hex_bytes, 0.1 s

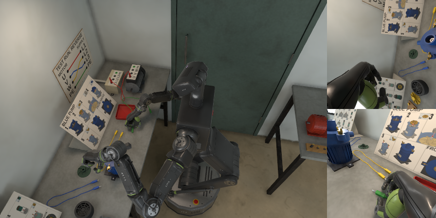R -245 1395 898, 5 87 -49, -99 -2 -13, 10, tips 18 29 107, 18 65 108, 7 43 74, -10 40 66, -21 39 59. L -361 1050 459, -38 82 -43, 75 0 -66, 8, tips 17 -30 106, 18 -64 108, 6 -43 75, -10 -40 66, -21 -39 60. Base. Camera 2220, -2 80 61, 100 3 0

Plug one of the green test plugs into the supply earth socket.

7FC80480D7F67FD81BE44800800800800800800800800800800800800800800800800800800800800800EA6800800800800800800800800800800800800800800800800800800
